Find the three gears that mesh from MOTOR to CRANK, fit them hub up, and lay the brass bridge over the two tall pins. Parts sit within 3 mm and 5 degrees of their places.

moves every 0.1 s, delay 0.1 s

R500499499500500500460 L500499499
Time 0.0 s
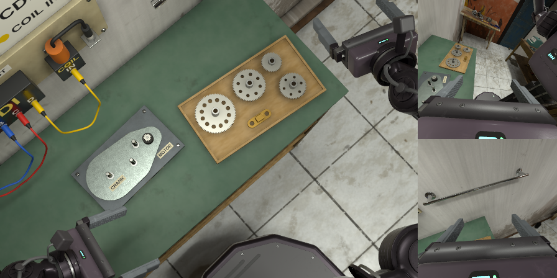C579 R559737356466548581593501538110e650723277 L469764259580546538554468422110e427725154

R503501503500499500460
R508504511500497500460
R506514514500495500500
R499529511500492499500
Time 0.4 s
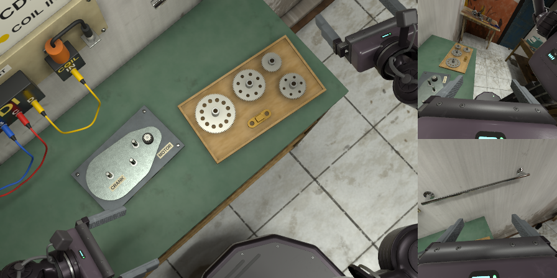C579 R561738359464549580591501541103e651723274 L468764259580546537554468422110e426725154

R490540503500490499460 L501500499
R482545494499488499460
R476545486499486499466e500502501
R474544482499485499500e499503505
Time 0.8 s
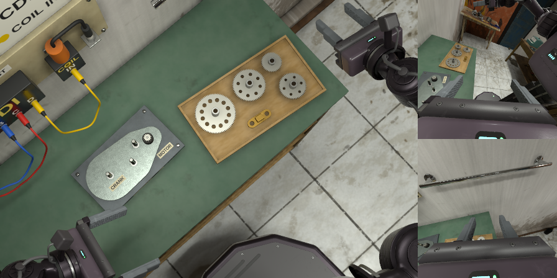C579 R555757360453551572584500555046e652722270 L469764259580546537555468422110e427725154

R473542480499484499500
R473542479499484498500
R473541479499484498500
R473541479499483499500
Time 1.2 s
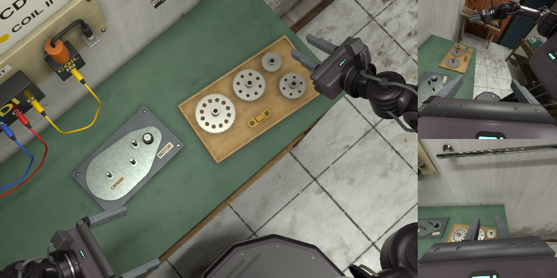C579 R543776352438553558568499573033e651722274 L469764259580546538555468422110e427725154

R473541478499483499500e488506528
R473540478499484499500
R473540478499485498500
R474540478499485498500
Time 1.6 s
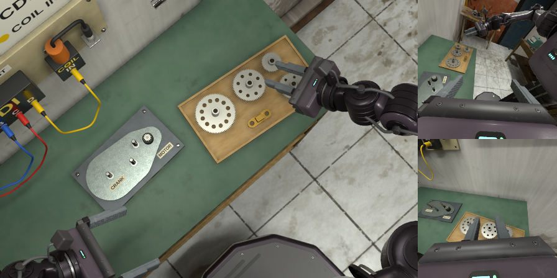C579 R529797342426556538546499589033e644724289 L469764259580546538555468422110e427725154

R473540478499486499500
R473540478499488499500
R474538481499490499500
R475536485499492499500
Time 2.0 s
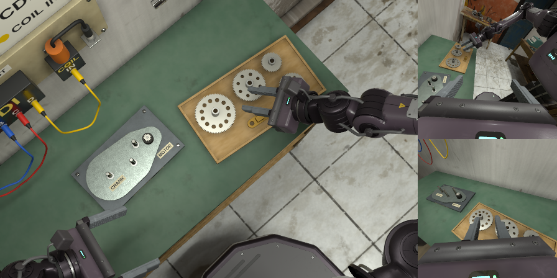C579 R519813334422557524529500596033e635728301 L469764259580546538555468422110e427725154

R479529491500495499500
R485520496500498500500
R492510499
hold
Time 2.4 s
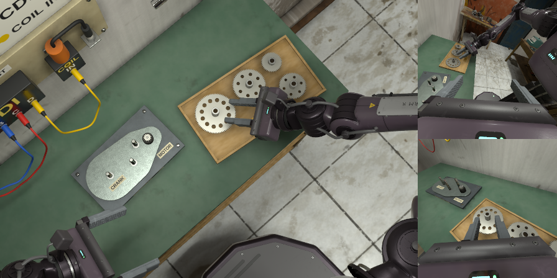C579 R510824331421558519523500597033e624735310 L469764259580546537555468422110e427725154

hold
R500498499
hold
hold
hold
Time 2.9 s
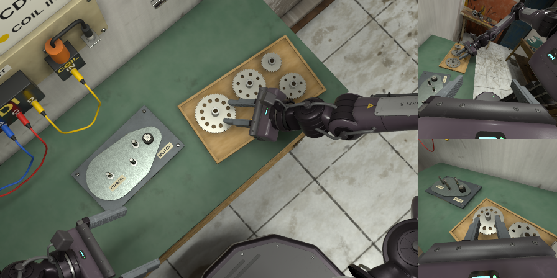C579 R510825331421558519523500597033e623735311 L469764259580546538554468422110e427725154

hold
R501498499
hold
R500499499
hold
R499500499
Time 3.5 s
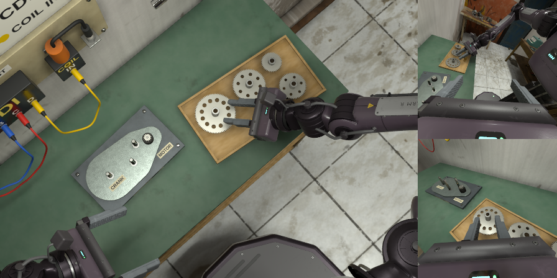C579 R510824331420558519523500597033e623735311 L469764259580546537554468422110e427725154

R495504500
R490508501
R486511503
R485512503
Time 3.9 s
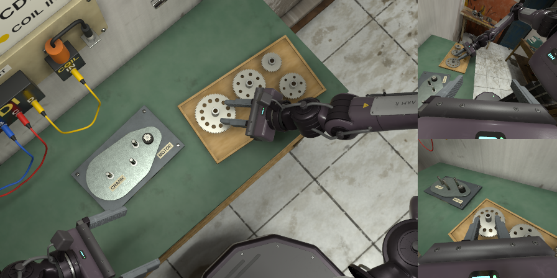C579 R507826331420558519523500597033e620737312 L469764259580546538555468422110e427725154

R488510502
R492507501e486504507
R496503500
hold
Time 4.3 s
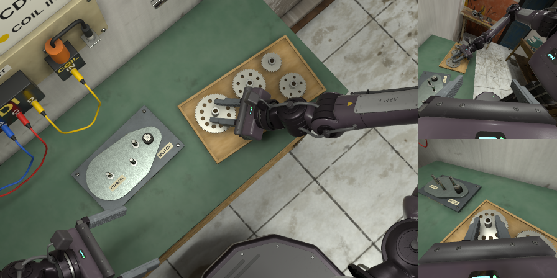C579 R502831333421558519523501597033e614740316 L469764259580546537554468422110e427725154

hold
R501499499501500500467
hold
hold
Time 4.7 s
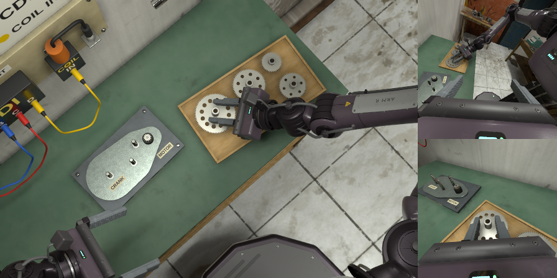C579 R501831333421558519523500597033e613740316 L469764259580546538554468422110e427725153

hold
hold
hold
hold
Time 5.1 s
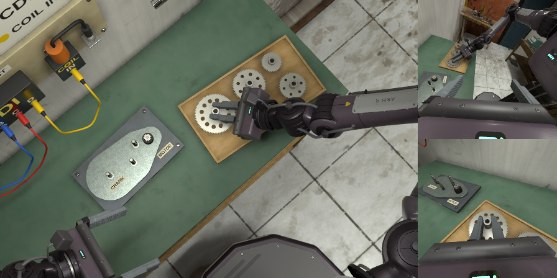C579 R501831333421558519523500597018e613740316 L469764259580546537554468422110e427725154

hold
R501489499
R500478498
R494465496
R487459491
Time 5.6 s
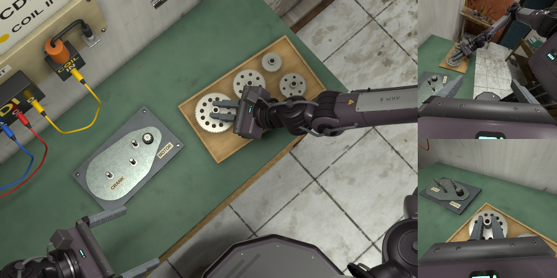C579 R501826332421558519523500597018e615738315 L469764260580546537554468422110e427725154

R474468483500501500500
R462482477500503500500
R456491473500503501500
R456495472500503501500e456511515
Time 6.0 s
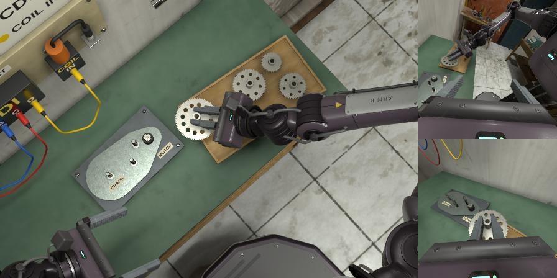C579 R488814325422558521526500597018e612737317 L469764259580546538555468422110e427725154

R457496471500504500500e451511513
R457496471500504500500e449513509
R458496472500503501500e449512505
R458496472500503501500
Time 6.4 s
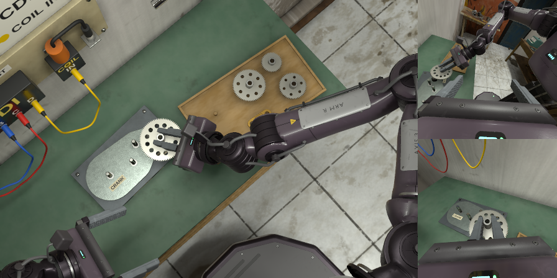C579 R466814311423558526532500595018e587743323 L469764259580546537554468422110e427725153

R457497472500503500500
R458497472500503500500
R462498474
R467499478500501501500
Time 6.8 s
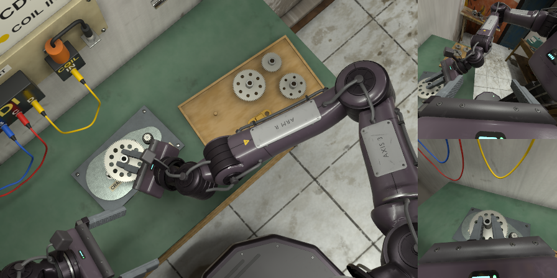C579 R449813300424558529536500593018e570748321 L468764259580546537554468422110e427725153

R478503485
R490507492
R498504498
hold
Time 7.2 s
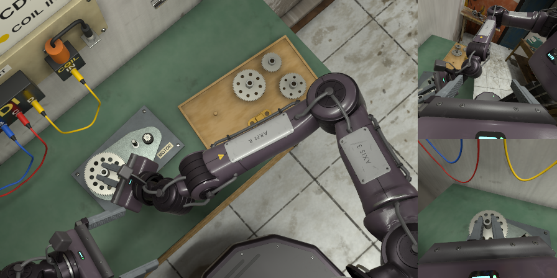C579 R440816295424558530537500593018e558752317 L468764259580546538554468422110e427725153

hold
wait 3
R502499500
R503499501
hold
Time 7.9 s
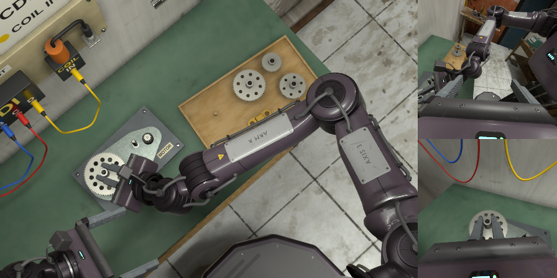C579 R440816295424558530536500593018e558752317 L468764259580546538554468422110e427725153

hold
hold
hold
R501500499
R501501500
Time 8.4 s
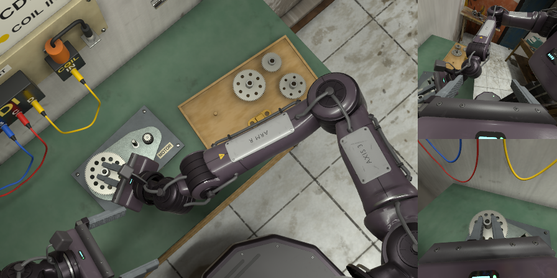C579 R440816295424558530536500593018e558752317 L468764259580546538554468422110e427725153

R501503500
R502503500
R502504499
R502504500
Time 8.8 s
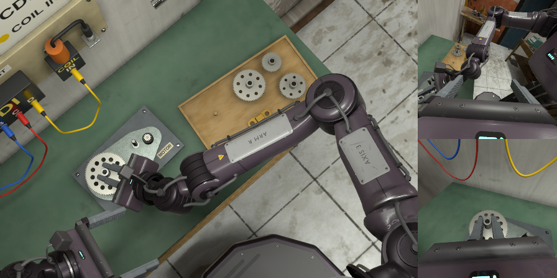C579 R440818295424558530536500593018e557753317 L468764259580546538554468422110e427725153

R501504499
R501503499
R502504499
R502504499
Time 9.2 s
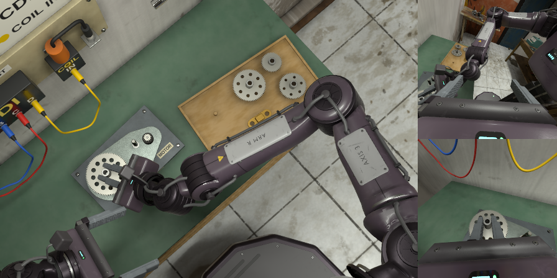C579 R440820295424558530537500593018e557753316 L468764259580546538554468422110e427725153

R502503499
R501503499
R501504499
R502504499
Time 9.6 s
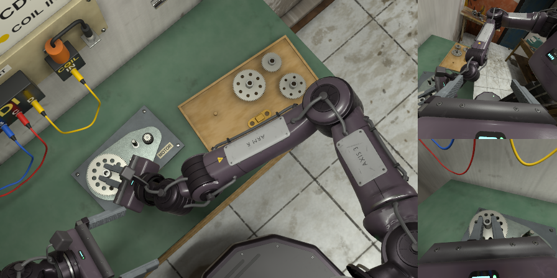C579 R440823295424558530537500593018e556754316 L468764259580546538554468422110e427725153

R502503499
R502503500
R502504500
R501504499
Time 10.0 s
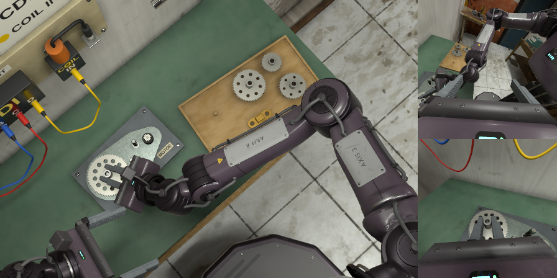C579 R440825295424558530536500593018e556755315 L468764259580546538554468422110e427725153

R501503499
R502503499
R502504499
R502503499
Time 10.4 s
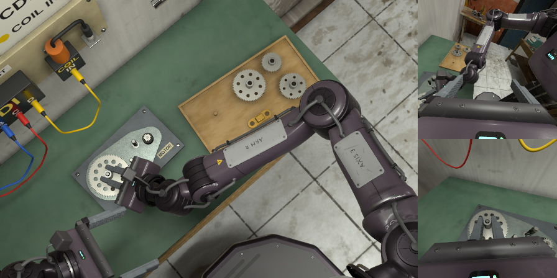C579 R440827295424558530537500593018e555756315 L468764259580546538554468422110e427725153

hold
hold
R501500500500500500515
hold
hold
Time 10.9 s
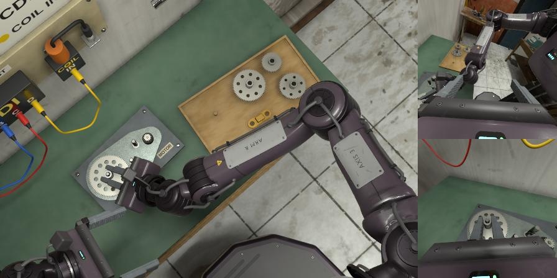C579 R440828295424558530537500593017e555756315 L469764259580546538554468422110e427725153

hold
hold
hold
R503493499
R505483498
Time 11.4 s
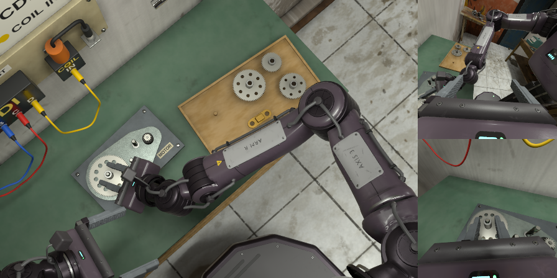C579 R440828295424558530537500593033e555756315 L468764259580546538554468422110e427725153

R513476502500501500500
R528475508500503500500
R541481513500505500500
R549492518500507500500
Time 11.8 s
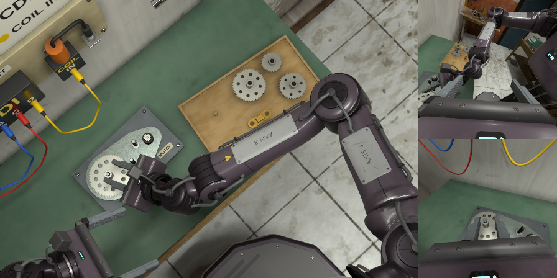C579 R446820296425558531538500592033e562753318 L468764259580546538554468422110e427725153

R551499520500509500500
R552501521500510500500
R553501521500511500500e537487504
R553501520500512500500
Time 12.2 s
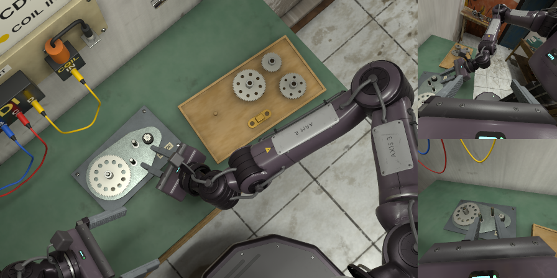C579 R468818305430558540550500587033e580748322 L469764259580546538554468422110e427725153

R552501520500512500500
R553501521500513500500
R553501521500513500500
R553501520500513500500e534498491
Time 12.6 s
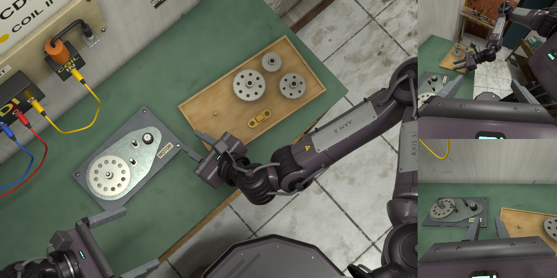C579 R492818314438559552565500576033e595743322 L469764259580546538554468422110e427725153

R553501520500514500500e535501488
R554501520500513500500e535500486
R553501520500513500500e535496484
R553500520500512500500e534491483
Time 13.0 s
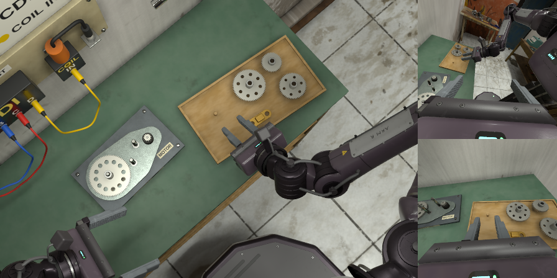C579 R515819323450559563579501562033e612742316 L469764259580546537554468422110e427725154

R552500520501511500500
R553500520501511499500
R550502520500510500500
R545506521500508500500
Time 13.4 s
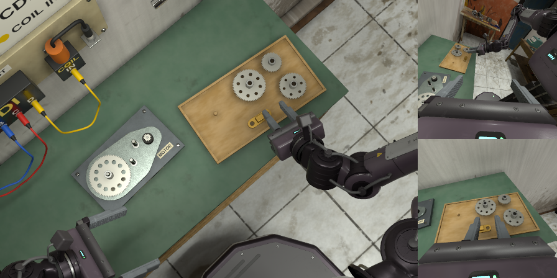C579 R541819334464559572589500545033e630734306 L469764259580546537554468422110e427725154

R532509520500505500500
R515512517
R504510511
hold
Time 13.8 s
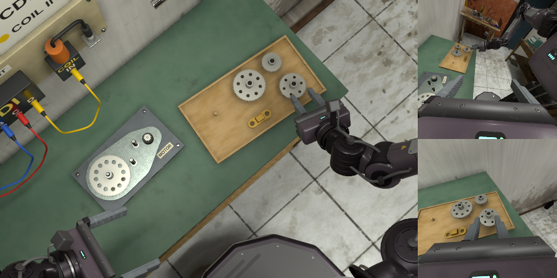C579 R552823342468559574592500540033e633731303 L469764259580546538554468422110e427725154

R500500499
hold
hold
hold
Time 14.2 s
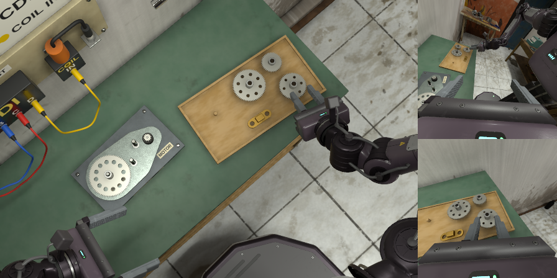C579 R552824343468559574592500540033e633731303 L469764259580546537554468422110e427725154

hold
R499500498
hold
R499499498
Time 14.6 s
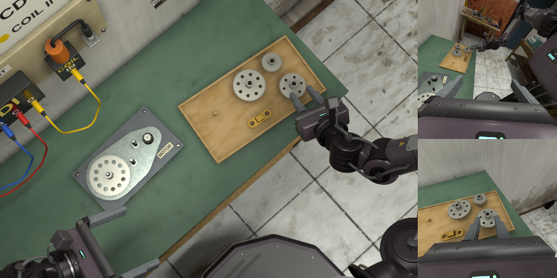C579 R552825343468559574592500540033e633731303 L469764259580546537554468422110e427725154

hold
hold
R498504504
R496508509
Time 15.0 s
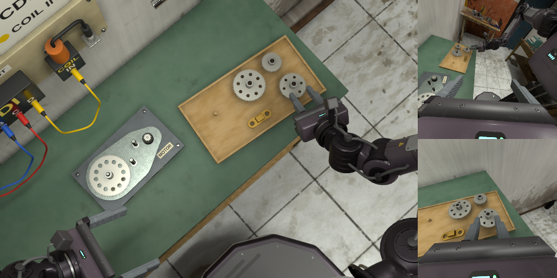C579 R551825343468559574592500540033e632732304 L469764259580546537554468422110e427725154

R495511513
R495512514
R495510511
R497507507
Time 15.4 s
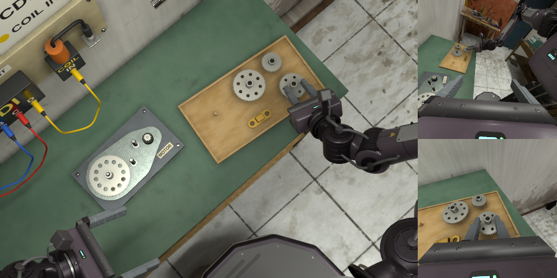C579 R549830349468559574592500540033e629734306 L469764259580546537555468422110e427725154

R499503503
hold
R500499499
R500499499500501500467
hold
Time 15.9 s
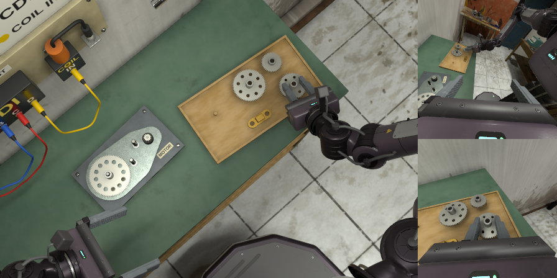C579 R549832350468559574592500540033e627735308 L469764259580546538554468422110e427725154

hold
hold
hold
hold
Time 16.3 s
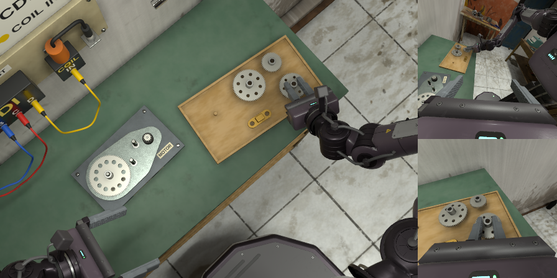C579 R549832350469559574592500539018e627735308 L469764259580546537554468422110e427725154

hold
hold
R500489499
R500479498
R496467496
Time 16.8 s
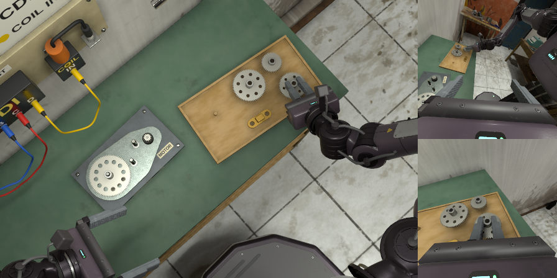C579 R549829351469559574592500539017e628735307 L469764260580546537554468422110e427725154

R490462493501499500500
R475469487500496500500
R461482481500493500500
R454491477501492500500
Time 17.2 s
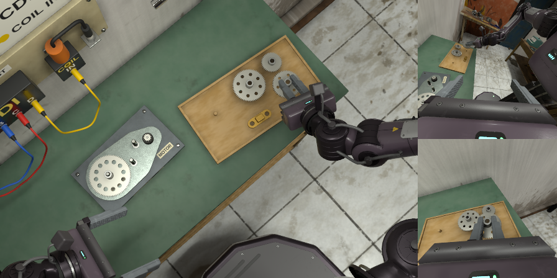C579 R541816346466559573590500543017e633730303 L469764259580546538554468422110e427725154

R453496476501491500500
R454498475500489500500e472512520
R454497475500488501500e469509520
R454497475500488501500e470510517
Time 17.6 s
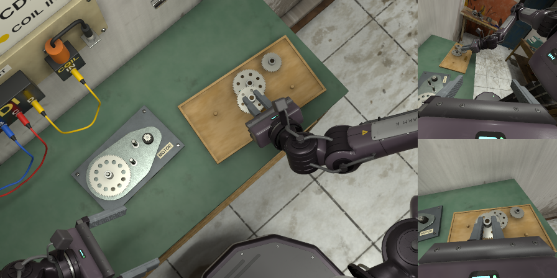C579 R517814335453559566582500558017e619737313 L469764259580546537554468422110e427725154

R454498475500488500500e469512515
R454497475500488500500e467510514
R453497476500487500500
R454498475500487500500
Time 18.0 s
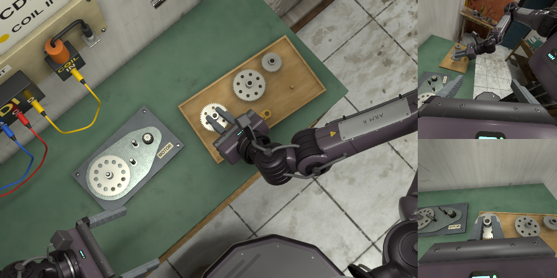C579 R499813326444559558571500570017e609740318 L469764259580546538554468422110e427725154

R454497475500488500500
R454497475500489500500
R455497476500490501500
R455497476500491501500
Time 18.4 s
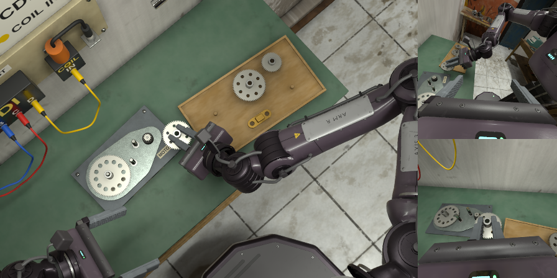C579 R478813315434559547558500582017e593745322 L469764259580546537554468422110e427725154

R456498476500492500500
R460499478500494500500
R466500481
R478504488
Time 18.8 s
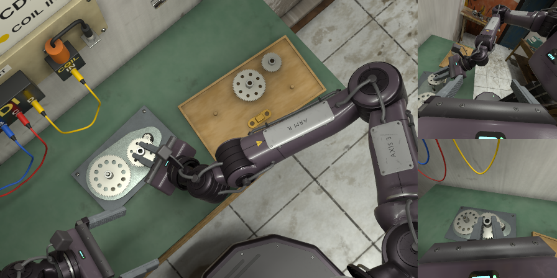C579 R457813304430559540549500587017e572751321 L468764259580546538554468422110e427725153

R490507494500499500500
R499505498
hold
R502499500
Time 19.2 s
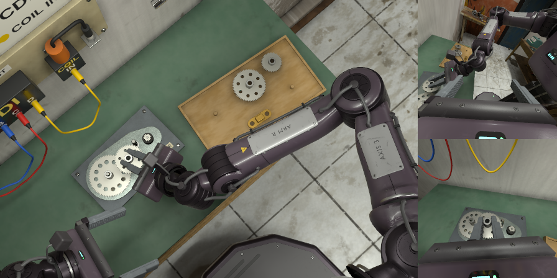C579 R454815303430559539548500588017e569753320 L468764259580546538554468422110e427725153

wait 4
R502499500
hold
hold
hold
R502499500
R502500500
R501502500
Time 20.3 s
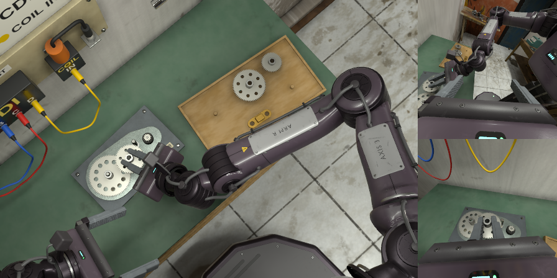C579 R454816303430559539548500588017e569752320 L468764259580546538554468422110e427725153

R501503500
R501504500
R501504500
R502504500
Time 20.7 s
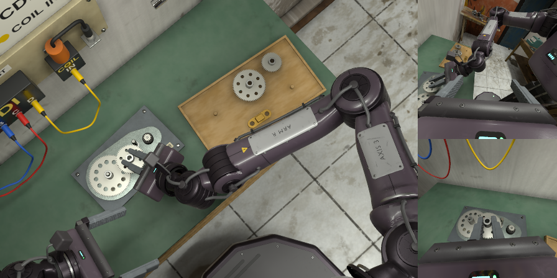C579 R454817303430559539548500588017e569753320 L468764259580546538554468422110e427725153

R502504499
R502504499
R502504500
R502504500
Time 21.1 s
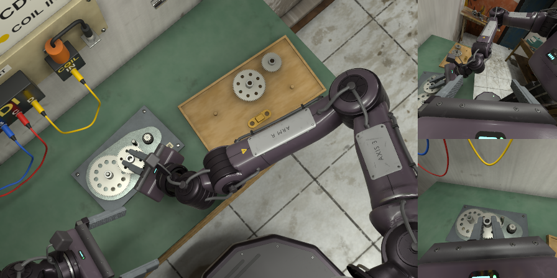C579 R454820303429559539548500588017e568753319 L468764259580546538554468422110e427725153

R502504499
R502504499
R502504500
R502504500
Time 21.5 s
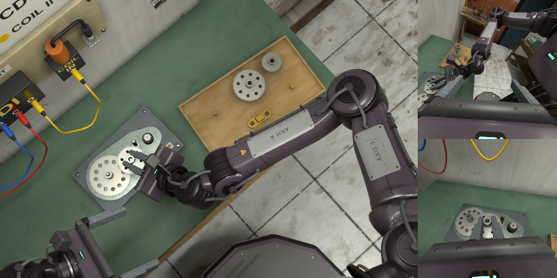C579 R454822303429559539548500588017e567754319 L468764259580546538554468422110e427725153

R502504500
R502504500
R502504500
R502504500
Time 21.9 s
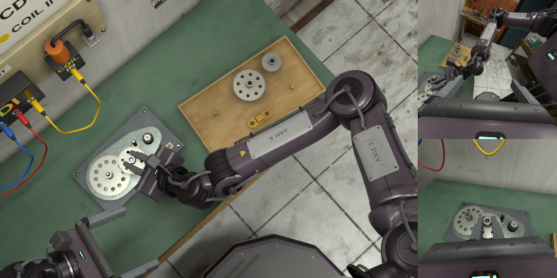C579 R454824303429559539548500588017e567754319 L468764259580546538554468422110e427725153

R502504500
R502504500e495499499
R502504500
R501504499
